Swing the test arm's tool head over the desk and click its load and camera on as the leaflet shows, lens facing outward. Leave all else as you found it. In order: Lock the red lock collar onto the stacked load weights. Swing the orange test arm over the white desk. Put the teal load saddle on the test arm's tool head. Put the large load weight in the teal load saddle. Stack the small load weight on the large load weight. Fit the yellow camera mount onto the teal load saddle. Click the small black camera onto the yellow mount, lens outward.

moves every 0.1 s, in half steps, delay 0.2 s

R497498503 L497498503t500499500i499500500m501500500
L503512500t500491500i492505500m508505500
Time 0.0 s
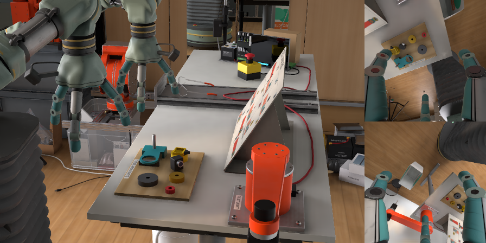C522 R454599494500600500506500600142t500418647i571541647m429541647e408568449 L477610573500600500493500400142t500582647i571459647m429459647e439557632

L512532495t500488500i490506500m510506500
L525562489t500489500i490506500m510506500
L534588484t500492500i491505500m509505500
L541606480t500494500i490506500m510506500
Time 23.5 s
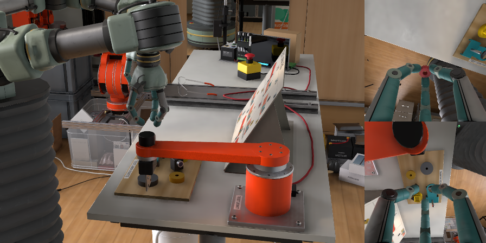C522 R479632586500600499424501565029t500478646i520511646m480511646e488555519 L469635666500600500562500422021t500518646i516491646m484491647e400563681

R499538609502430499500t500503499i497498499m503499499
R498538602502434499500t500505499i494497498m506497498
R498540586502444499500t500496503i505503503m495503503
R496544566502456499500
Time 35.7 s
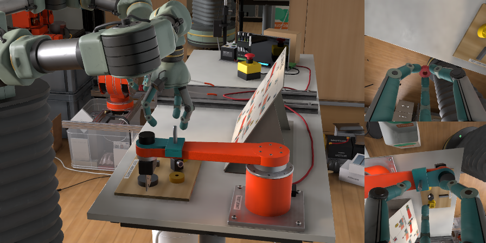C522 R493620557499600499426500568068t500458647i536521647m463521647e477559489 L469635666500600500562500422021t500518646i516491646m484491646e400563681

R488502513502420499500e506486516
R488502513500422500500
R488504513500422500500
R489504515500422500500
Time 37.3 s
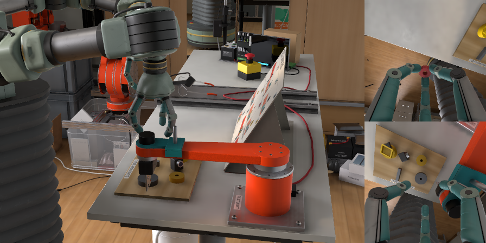C522 R483634576500600499475500403069t500458647i537521647m463521647e485555508 L469635666500600500562500422021t500518646i516491646m484491646e400563681

R469610503501470502500
R476594497e513568518
R483570496502494499500e508560512
R493536498
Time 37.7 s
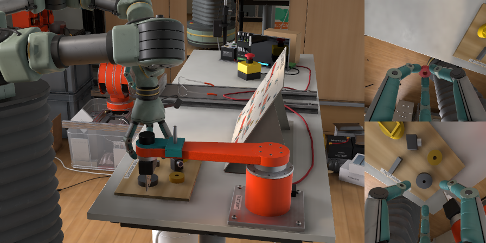C522 R478654579500600499504499400069t500458647i537521647m463521647e489563516 L469635666500600500562500422021t500518646i516491646m484491646e400563681

hold
R498498501 Lm509506495
R497498500500500500500
hold
R497500500
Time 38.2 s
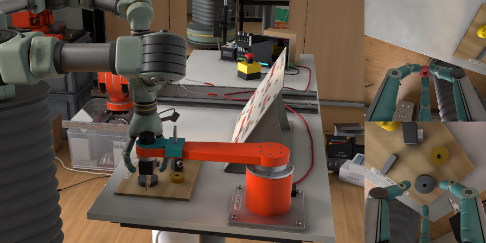C522 R477661578500600500505500400069t500458647i537521647m463521647e490570517 L469635666500600500562500422021t500518646i516491646m484491646e400563681

R498510501
R501522502
R501534502
R500536503
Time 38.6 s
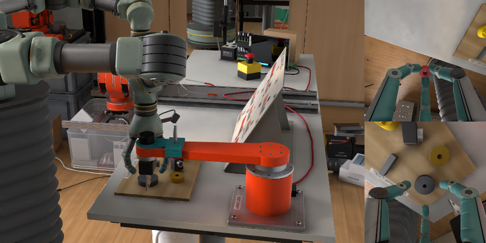C522 R477662579500600500505500400069t500458647i537521647m463521647e490571517 L469635666500600500562500422021t500518646i516491646m484491646e400563681

R498536501
R497528500
R497516500
hold
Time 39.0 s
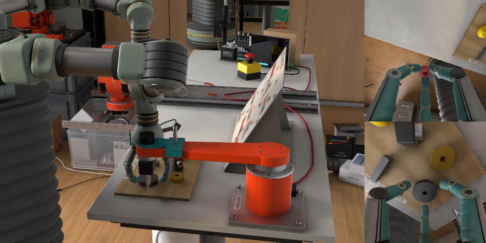C522 R477669579500600500505500400069t500458647i537521647m463521647e490575519 L469635666500600500562500422021t500518646i516491646m484491646e400563681

R497498500
Rt500504500i496498500m504498500
Rt500505500i495497500
Rt500505500m504497500
Rt500505500i495497500m504497500
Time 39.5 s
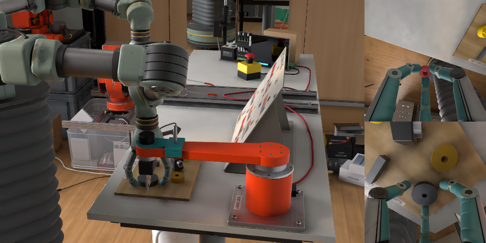C522 R477671579500600500505500400068t500459647i536521647m463521647e490577519 L469635666500600500562500422021t500518646i516491646m484491646e400563681

Rt500505500i495497500m504497500
Rt500505500i495497500m505498500
Rt500500499i495497500m501500500
Rt500499500i495497500
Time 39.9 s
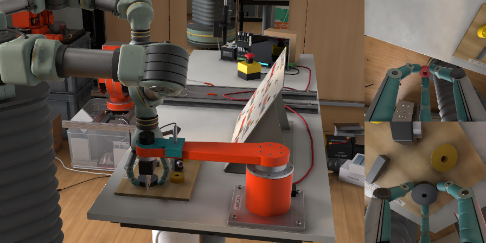C522 R477671579500600500505500400055t500465647i530517647m468518647e490577519 L469635666500600500562500422021t500518646i516491646m484491646e400563681

R497498500t500504499i496498499m504497499
Rt500510498i491495496m511493496
Rt500515496i484491493m518490494
Rt500515495i483490492m519490493
R497494500m518490494
R497478500t500514496
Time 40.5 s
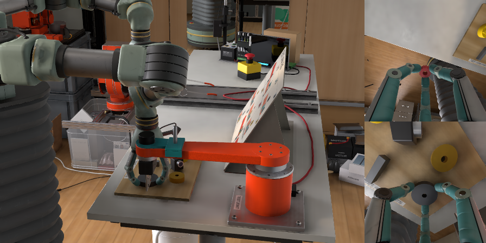C522 R477671579500600500505500400050t500467646i526515646m470518646e490577519 L469635666500600500562500422021t500518646i516491646m484491646e400563681

R497460500
R498450501
R496452501
R496466501
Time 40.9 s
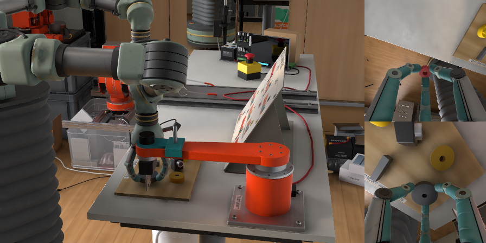C522 R477667579500600500505500400050t500467646i526515646m470518646e490575518 L469635666500600500562500422021t500518646i516491646m484491646e400563681

hold
hold
hold
R497474500500494500500
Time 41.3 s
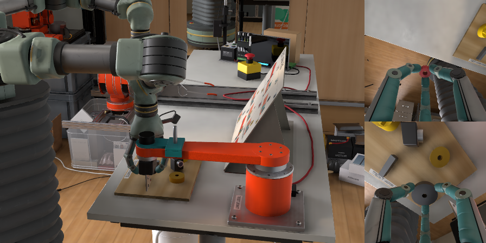C522 R477662579500600500505500400050t500467646i526515646m470518646e490572517 L469635666500600500562500422021t500518646i516491646m484491646e400563681

R497446500500486500500
R497412500500478500500e492444494 Li491507495m510505496
R496388501500470500500
R496370501500466500500
R497360500500462500500
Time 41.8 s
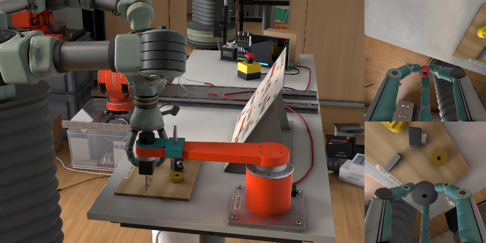C522 R477654579500600500513500401050t500467646i526515646m470518646e489567515 L469635666500600500562500422021t500518646i516491646m484491646e400563681

R499356498498460501500
R502356493498460501500i483491494
R518370472498456501500
R540390445498452501500
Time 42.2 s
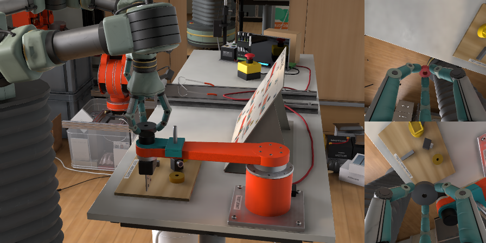C522 R477630579500600500536500407050t500467646i526515646m470518646e485553511 L469635666500600500562500422021t500518646i516491646m484491646e400563681

R560430417500452500500
R571466402500456500500e472528418
R568502405497460500500e481550429
R557522422497466500500e488550449
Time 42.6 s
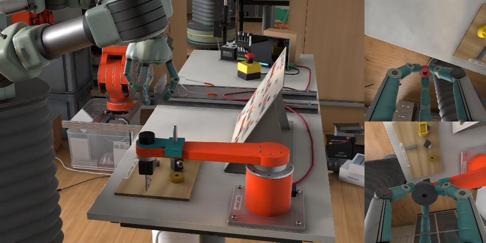C522 R484609570499600500562501421050t500467646i526516647m470518646e478546499 L469635666500600500562500422021t500518646i516491646m484491646e400564681

R532540454497476500500
R513544481
R500532497497494497500 Li490505495
R496512501499498498500
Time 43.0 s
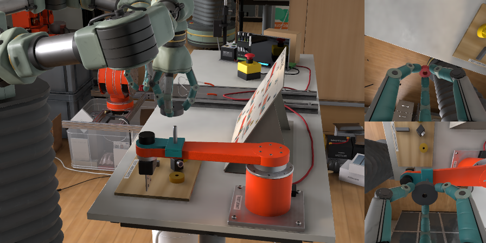C522 R495612555498600500578501437050t500467646i526516647m470518646e475555487 L469635666500600500562500422021t500518646i516491646m484491646e400563681

hold
Rt500514495i483491493m519491494
hold
hold
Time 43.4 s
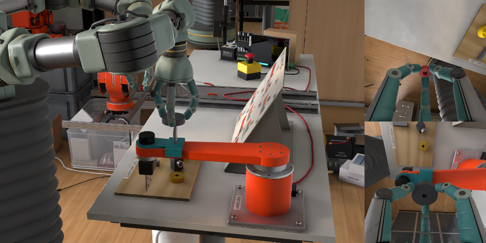C522 R495617555499600499579500439050t500467646i526516647m470518646e475557487 L469635666500600500562500422021t500518646i516491646m484491647e400563681

hold
hold
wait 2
R498502501500500497500
R501506504499500496500
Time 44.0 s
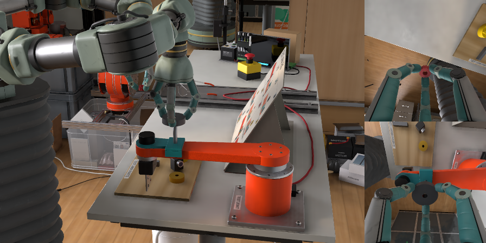C522 R495617554499600499579500439050t500468646i526516647m470519647e475557487 L469635666500600500562500422021t500518646i516491646m484491647e400563681

R501512504e508510509
R500512503e508516506
R497514500e505514503
R497510500
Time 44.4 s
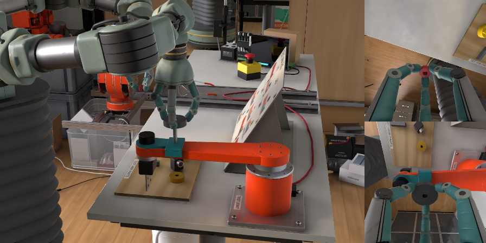C522 R496619555501600499579499439050t500468646i526516647m470519647e476557488 L469635666500600500562500422021t500518646i516491646m484491647e400563681

R496506498
hold
hold
hold
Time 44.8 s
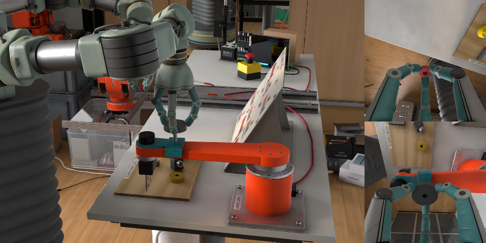C522 R496622555501600499579499439050t500468646i526516647m470519647e476559488 L469635666500600500562500422021t500518646i516491646m484491647e400563681

R497510500
R497524500
R496534501
R496534501
R497528500
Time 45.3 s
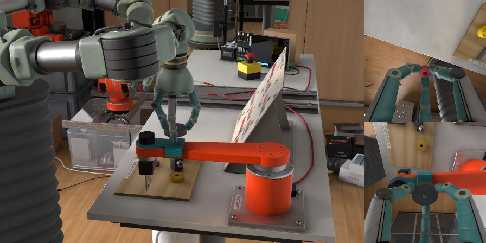C522 R496625555501600499579499439050t500468646i526516647m470519647e476560488 L469635666500600500562500422021t500518646i516491646m484491647e400563681

R497522500t500510497i487494495m514492495
Rt500503499i496498499m505497499
Rt500499500i501500500m499500500
Rt500498500i502501500m498501500
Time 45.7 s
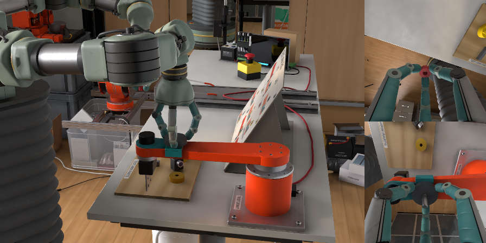C522 R496631555501600499579499439050t500468646i526516647m470519647e477563488 L469635666500600500562500422021t500518646i516491646m484491647e400563681

Rt500497500i503501500m497502500
Rt500496500i503502500m497502500
Rt500493500i508504500m495502500
Rm498500500
Ri505502500 Li491506496m510506495
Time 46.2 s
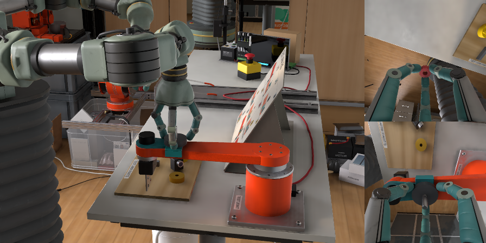C522 R496631555501600499579499439059t500463646i530518647m466521647e477563488 L469635666500600500562500422021t500518646i516491646m484491647e400563681

Rm500499500
hold
hold
R497474503
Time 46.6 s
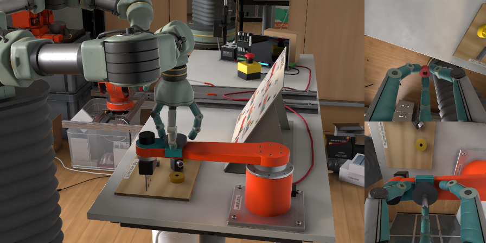C522 R496631555501600499579499439067t500459646i536521647m464521647e477563488 L469635666500600500562500422021t500518646i516491646m484491647e400563681

R498454507500496500500t500504501i496498500m504498500
R505450525500480500500i495497500m505497500
R513470546500464500500t500505500
R527502574500452500500i496497499m504497499
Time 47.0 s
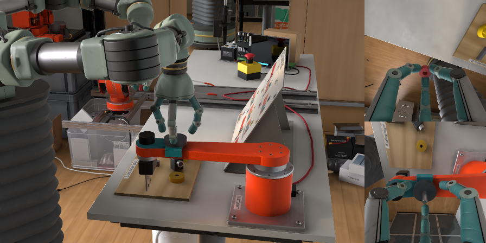C522 R496626556501600499580499440064t500460647i534520647m465520647e477562488 L469635666500600500562500422021t500518646i516491646m484491647e400563681

R538532594501446502500i499499500m501499500
R542550604501448502500
R536560601501456502500
R507580573502470499500
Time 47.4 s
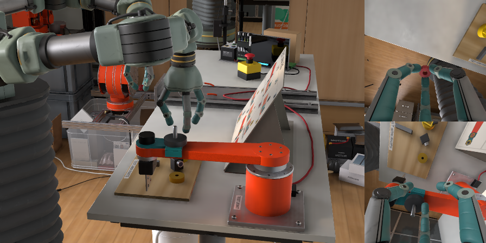C522 R502628570500600499595500468055t500464646i531517647m469517646e483557501 L469635666500600500562500422021t500518646i516491646m484491647e400563681

R476600539502482499500
R451608510e512550524
R446602496
R461584494
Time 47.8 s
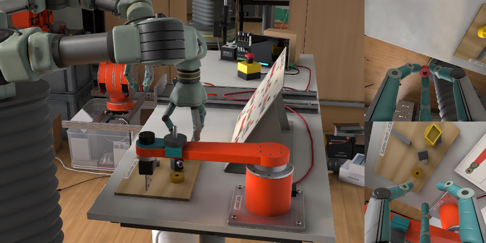C522 R503644582500600499599500486056t500464646i531518647m469518647e489562516 L469635666500600500562500422021t500518646i516491646m484491647e400563681

R476564497
R489534499
R494512500
hold
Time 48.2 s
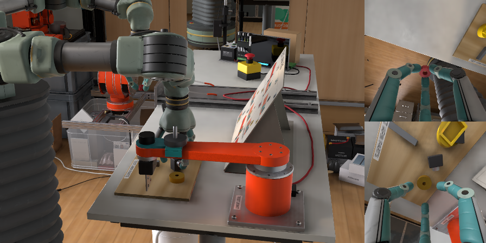C522 R497660582500600499599500486056t500464646i531518647m469518647e490570518 L469635666500600500562500422021t500518646i516491646m484491647e400563681

hold
R496510501
R495524504
R495536504
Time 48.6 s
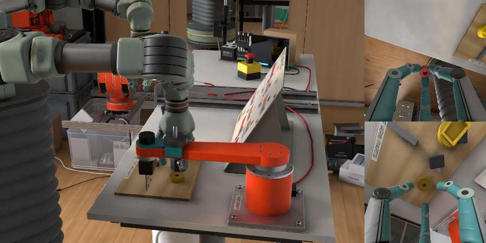C522 R497661582500600500599500486056t500464646i531518647m469518647e490571518 L469635666500600500562500422021t500518646i516491646m484491647e400563681

R497538503
R497536500
R497528500
R497516500
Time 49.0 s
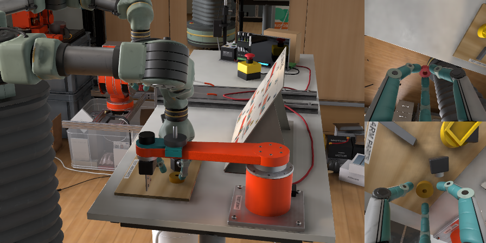C522 R496668582500600500599500486056t500464646i531518647m469518647e490575520 L469635666500600500562500422021t500518646i516491646m484491647e400563681

hold
hold
Rt500504500i496498500m504498500
Rt500505500i495497500m505498500
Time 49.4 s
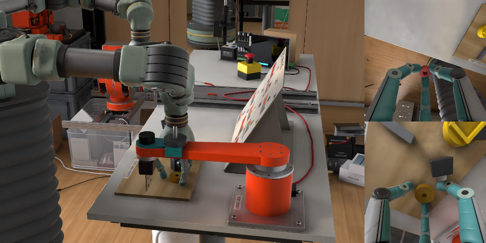C522 R496671582500600500599500486056t500464646i531518647m469518647e490577521 L469635666500600500562500422021t500518646i516491646m484491647e400563681

Ri495497500m505498500
Rt500505500i495497500m505497500
Rt500505500i495497500m505497500
Rt500505500i495497500m505497500
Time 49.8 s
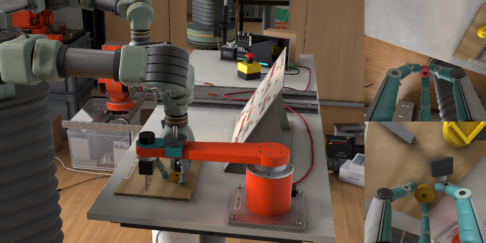C522 R496671582500600500599500486046t500469646i526515647m473516647e490577521 L469635666500600500562500422021t500518646i516491646m484491647e400563681

Rt500505500i495497500m500500499
Rt500499500i495497500
Rt500504499i495497498m507496498
Rt500508497i491495495m512493496
R496494498t500509497i491495495m513492496
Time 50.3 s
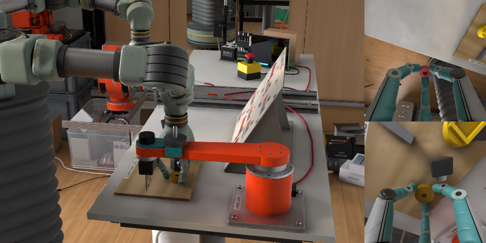C522 R496671582500600500599500486039t500472647i521512648m475515647e490577521 L469635666500600500562500422021t500518646i516491646m484491647e400563681

R497478500
R497460500m511493496
R497452503
R496452501
R497468500t500509496i489494495m512492495
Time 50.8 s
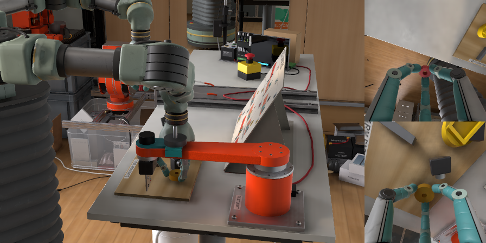C522 R496668582500600500599500486037t500473647i521512646m476514647e490576520 L469635666500600500562500422021t500518646i516491646m484491647e400563681

Rt500511496i488494495m513491495
Ri486493494m515490494
Rt500511496
Ri487493494
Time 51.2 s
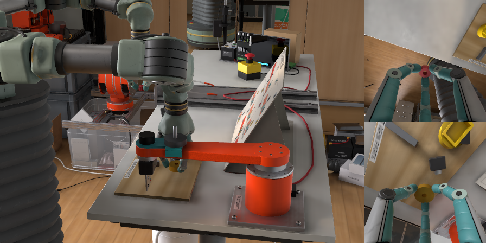C522 R496662582500600500599500486036t500473646i521512646m476514647e490573519 L469635666500600500562500422021t500518646i516491646m484491647e400563681

R496492501
R497474505
R498450513
R500420518
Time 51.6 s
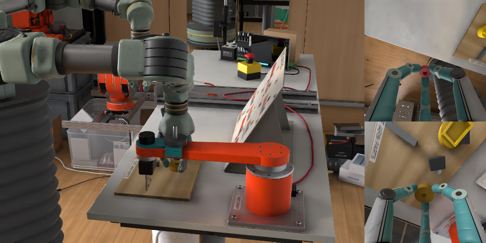C522 R496662582500600500599500486036t500473646i521512646m476514647e490573519 L469635666500600500562500422021t500518646i516491646m484491647e400563681

R498398520
R501382507500504500500
R501376492500510500500
R504378468497516500500
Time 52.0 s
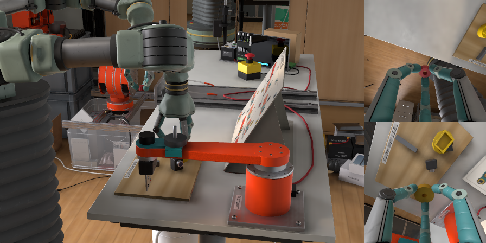C522 R497647585500600500599500486036t500473646i521512646m476514647e490566519 L469635666500600500562500422021t500518646i516491646m484491647e400563681

R507384447497520500500
R507398425497526500500
R507408413497528500500
R505420404497532500500
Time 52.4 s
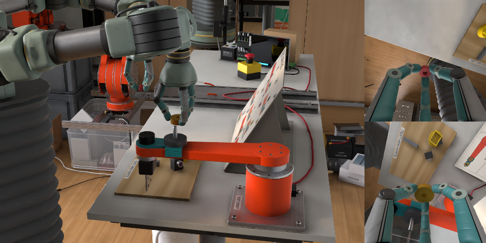C522 R498625579500600499597500475036t500473646i521512646m476514647e486556512 L469635666500600500562500422021t500518646i516491646m484491647e400563681

R500432405497536500500
R489464423496540501500e472502443
R480498443496542501500e480512459
R480524467496532501500
